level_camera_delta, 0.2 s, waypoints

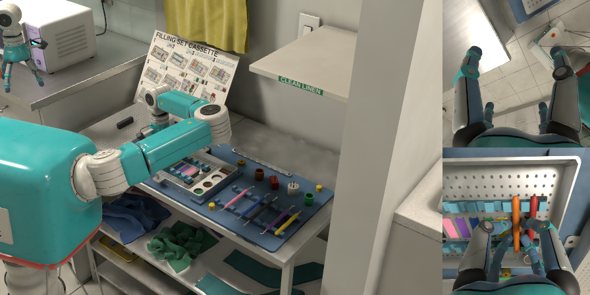R -199 1004 1507, -1 100 0, -8 0 100, 24, tips 0 -19 123, 18 0 123, 0 18 123, -18 0 123. L -650 779 1601, 0 100 0, 94 0 -35, 126, tips 0 73 123, 73 0 123, 0 -73 123, -73 0 123. Base. Camera 1789, 0 55 84, 100 0 0

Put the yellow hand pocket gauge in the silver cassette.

R500500500t500501500i500500500m500500500r500500500 L500499500500500500500 B500500500
